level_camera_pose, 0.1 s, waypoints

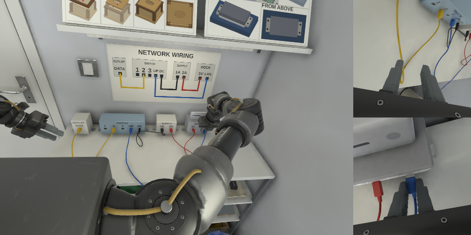R 228 602 755, -5 92 38, 99 0 12, 15. L -436 495 506, 52 79 34, 81 -58 10, 31. Base. Camera 654, 6 57 82, 99 -11 0
R557651439495592538599500512015 L391624377552579534581442510031 B500500500

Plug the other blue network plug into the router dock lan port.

R557650441495591541599500512000 L391624377553578533581442509031 B501500500
